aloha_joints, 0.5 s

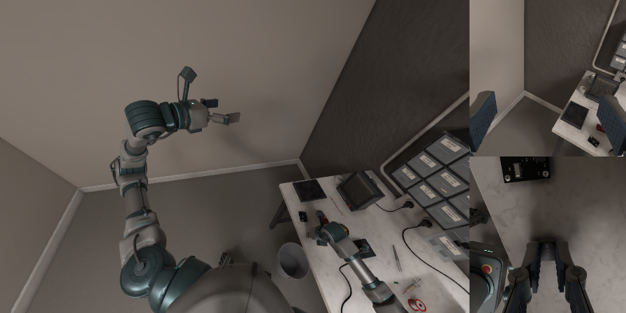R joints 23 51 -41 116 -133 86 31, 410 -263 20, 17 6 -98, 26 -97 -1, 15. L joints 88 53 -25 125 -102 83 40, 438 195 644, 82 -51 -26, -51 -86 7, 96. Torso joints 406. Base. Camera 69 28 906, 60 23 -76, 36 -93 0
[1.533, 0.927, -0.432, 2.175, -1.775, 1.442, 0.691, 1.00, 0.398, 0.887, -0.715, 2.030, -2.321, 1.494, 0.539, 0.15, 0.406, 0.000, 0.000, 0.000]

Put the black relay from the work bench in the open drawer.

[1.533, 0.928, -0.431, 2.176, -1.775, 1.442, 0.691, 1.00, 0.472, 0.923, -0.667, 2.137, -2.230, 1.616, 0.577, 0.12, 0.406, 0.000, 0.000, 0.000]
